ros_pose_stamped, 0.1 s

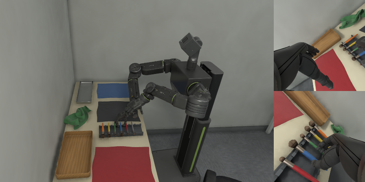R 517 16 62, 0 0 -100, 100 -7 0, 29, tips 12 18 104, 18 60 106, 4 61 105, -10 61 102, -23 62 92. L 470 181 289, 0 0 -100, -100 0 0, 81, tips 13 10 103, 18 -89 104, 3 -90 105, -11 -90 102, -24 -88 86. Base. Camera 730 1151 1069, -22 -82 -52, -97 22 7
right_pose: {position: {x: 0.5173, y: 0.0163, z: 0.0617}, orientation: {x: 0.732, y: 0.681, z: -0.003, w: 0.000}}
right_gripper: {position: 0.0292}
right_thumb: {thumb_x: 0.0125, thumb_y: 0.0184, thumb_z: 0.1043}
right_index: {index_x: 0.0179, index_y: 0.0598, index_z: 0.1055}
right_middle: {middle_x: 0.0036, middle_y: 0.0605, middle_z: 0.1051}
right_ring: {ring_x: -0.0103, ring_y: 0.0608, ring_z: 0.1020}
right_little: {little_x: -0.0233, little_y: 0.0624, little_z: 0.0919}
left_pose: {position: {x: 0.4696, y: 0.1809, z: 0.2895}, orientation: {x: 0.707, y: -0.707, z: -0.001, w: 0.001}}
left_gripper: {position: 0.0806}
left_thumb: {thumb_x: 0.0127, thumb_y: 0.0104, thumb_z: 0.1033}
left_index: {index_x: 0.0177, index_y: -0.0891, index_z: 0.1042}
left_middle: {middle_x: 0.0034, middle_y: -0.0896, middle_z: 0.1052}
left_ring: {ring_x: -0.0105, ring_y: -0.0901, ring_z: 0.1021}
left_little: {little_x: -0.0236, little_y: -0.0879, little_z: 0.0857}
base: {forward: 0.0000, left: 0.0000, turn_left: 0.000}

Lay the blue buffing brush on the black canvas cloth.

right_pose: {position: {x: 0.5171, y: 0.0157, z: 0.0606}, orientation: {x: 0.732, y: 0.681, z: -0.001, w: 0.001}}
right_thumb: {thumb_x: 0.0124, thumb_y: 0.0180, thumb_z: 0.1045}
right_middle: {middle_x: 0.0036, middle_y: 0.0601, middle_z: 0.1050}
right_ring: {ring_x: -0.0101, ring_y: 0.0600, ring_z: 0.1018}
right_little: {little_x: -0.0228, little_y: 0.0625, little_z: 0.0912}
left_pose: {position: {x: 0.4695, y: 0.1808, z: 0.2895}, orientation: {x: 0.707, y: -0.707, z: 0.000, w: 0.001}}
